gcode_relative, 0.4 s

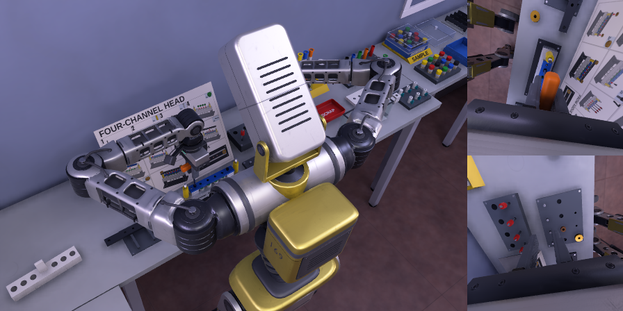R 408 -289 172, 0 0 -100, -100 -3 0, 26. L 345 74 192, 0 0 -100, 99 11 0, 15. Base. Camera -383 428 1216, 54 -37 -76, -53 -84 3

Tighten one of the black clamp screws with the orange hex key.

T2 G91 G1 X3.5 Y-0.8 Z-0.1 A-0.2 B0.1 C-50.6 S0.0
